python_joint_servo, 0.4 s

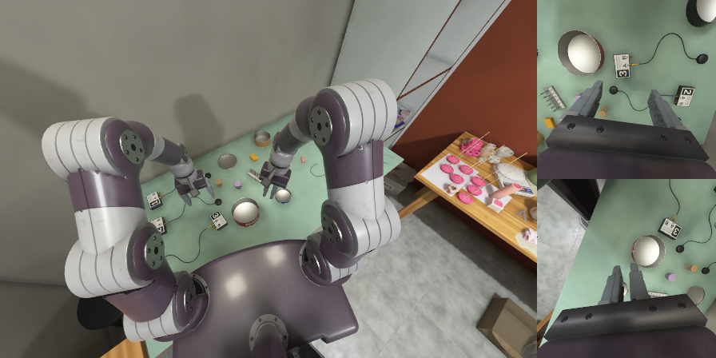R joints -5 6 21 120 24 42 17, 328 -106 263, -13 26 -96, 53 83 15, 16. L joints -5 23 18 106 4 41 8, 402 151 219, -13 -3 -99, -12 99 -2, 80. Torso joints 878. Base. Camera 12 -18 844, 54 -15 -83, -26 -97 0
right.servo_j([-0.085, 0.106, 0.372, 2.091, 0.418, 0.729, 0.296])
right.gripper.move(0.016)
left.servo_j([-0.081, 0.394, 0.316, 1.844, 0.069, 0.714, 0.144])
left.gripper.move(0.080)
torso.move(0.878)
base.move(0.000, 0.000, 0.000)

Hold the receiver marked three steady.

right.servo_j([-0.260, 0.177, 0.560, 2.057, 1.113, 0.621, 0.265])
left.servo_j([-0.053, 0.600, 0.334, 1.697, 0.120, 0.731, 0.173])
base.move(0.000, 0.000, -0.001)
